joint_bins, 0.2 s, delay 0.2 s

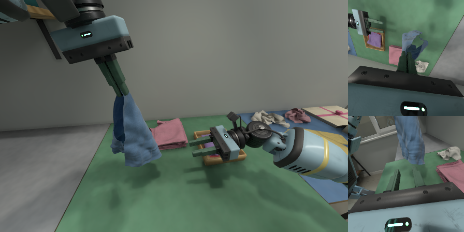R joints 91 58 -66 110 -34 44 -74, 474 -101 196, -2 98 -18, 100 2 -1, 32. L joints 157 26 -90 84 126 -97 62, 487 86 400, 2 -20 -98, 3 98 -20, 2. Torso joints 343. Base. Head -6 34. Camera 223 -9 501, 82 -8 -56, -10 -100 0

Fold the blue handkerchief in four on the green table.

128 128 128 128 128 128 128 75 130 124 123 122 130 127 153 0 128 128 128 128 128 128
